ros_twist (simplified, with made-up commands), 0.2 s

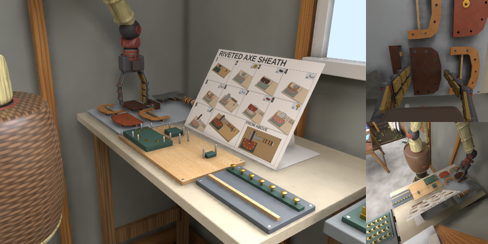R 600 287 37, -1 0 -100, -100 7 1, 87. Base. Camera -28 -859 371, 58 75 -32, 79 -61 0

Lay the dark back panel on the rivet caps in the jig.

twist: {linear: {x: -0.001, y: 0.001, z: -0.021}, angular: {x: 0.00, y: 0.00, z: 0.00}}
gripper: {position: 0.087}
cmd_vel: {linear: {x: 0.000, y: 0.000}, angular: {z: 0.00}}
